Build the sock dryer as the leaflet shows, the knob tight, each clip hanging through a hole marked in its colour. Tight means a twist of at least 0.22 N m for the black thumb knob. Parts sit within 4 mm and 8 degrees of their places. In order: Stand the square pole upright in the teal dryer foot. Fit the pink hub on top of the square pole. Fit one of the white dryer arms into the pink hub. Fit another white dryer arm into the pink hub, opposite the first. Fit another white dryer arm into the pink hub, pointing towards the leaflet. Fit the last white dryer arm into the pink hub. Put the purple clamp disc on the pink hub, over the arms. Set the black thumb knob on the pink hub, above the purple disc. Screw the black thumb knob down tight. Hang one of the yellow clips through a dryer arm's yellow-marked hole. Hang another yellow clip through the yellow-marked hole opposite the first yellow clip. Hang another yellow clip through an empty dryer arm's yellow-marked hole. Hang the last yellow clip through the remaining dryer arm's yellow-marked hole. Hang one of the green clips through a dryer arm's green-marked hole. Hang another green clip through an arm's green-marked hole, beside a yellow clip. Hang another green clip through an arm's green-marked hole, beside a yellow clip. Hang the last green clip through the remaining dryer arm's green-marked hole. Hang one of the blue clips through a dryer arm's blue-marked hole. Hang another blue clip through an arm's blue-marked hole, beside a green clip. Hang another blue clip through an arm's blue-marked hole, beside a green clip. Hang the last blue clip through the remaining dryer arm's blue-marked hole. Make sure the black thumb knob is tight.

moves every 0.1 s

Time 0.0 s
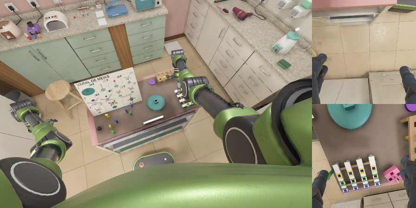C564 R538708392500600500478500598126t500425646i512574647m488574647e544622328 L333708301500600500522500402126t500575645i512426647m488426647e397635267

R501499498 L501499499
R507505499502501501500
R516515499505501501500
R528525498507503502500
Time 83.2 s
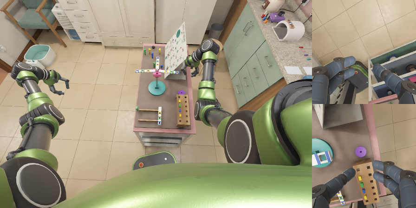C564 R557679396504600501598496483030t500476645i512523647m488523647e559638308 L348683365502600493556505583031t500525645i512476647m488476647e394616289

R501527498e500527502 L501526498e499525502
R501524498e500526503 L501523498e499525502
R501517499e500521503 L501516499e499521502
hold
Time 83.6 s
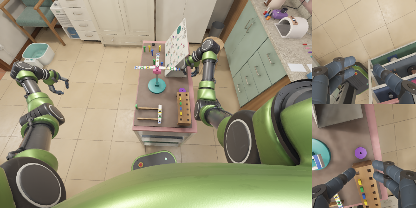C564 R557679395504600501598496483030t500476645i512523647m488523647e559639308 L348682365502600493556505583031t500525645i512476647m488476647e394617289

L501502499
hold
hold
R493503484498498503500
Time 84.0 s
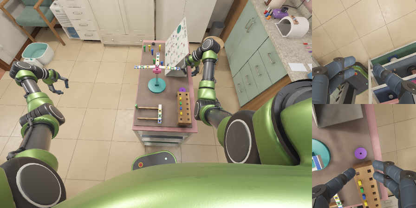C564 R557678396504600501598496483030t500476645i512523647m488523647e559639308 L348681365502600493556505583031t500525645i512476647m488476647e394617289

R484508470496495505500
R471517457497495505500
R463524453498495504500
R461529450498496504500
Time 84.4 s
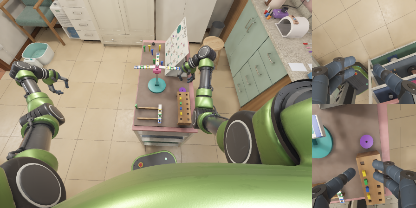C564 R548683383500600498599500488030t500476645i512523647m488523647e557644300 L348681365502600493556505583031t500525645i512476647m488476647e394617289

R463530450495494506500
R468530456491492509500
R470529463488490510500
R464529468489492508500
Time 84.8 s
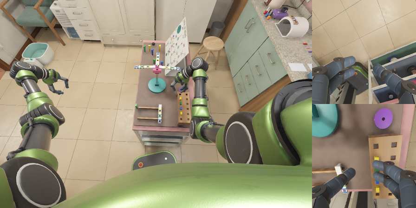C564 R537692370492599489600508496030t500476645i512523647m488523647e554649290 L348681365502600493556505583031t500525645i512476647m488476647e394617290

R456531468493495503500
R449531465498499499500
R447531461503501496500
R449528456507502495500
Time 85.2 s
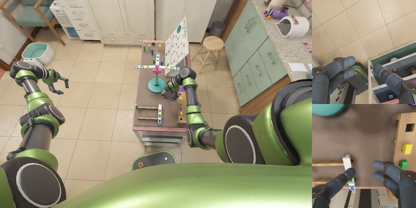C564 R523701360492599485600508498030t500476645i512523647m488523647e550651281 L348681365502600493556505583031t500525645i512476647m488476647e394617289

R452526453510502494500
R459521454511503494500
R467516458511502495500
R480510471508502498500
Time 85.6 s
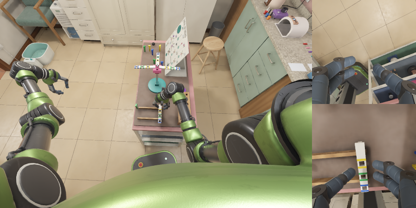C564 R509709347499600496600501496030t500476645i512523647m488523647e550654265 L348681365502600493556505583031t500525645i512476647m488476647e394617290

R490505484
hold
R500500498501500500500
hold
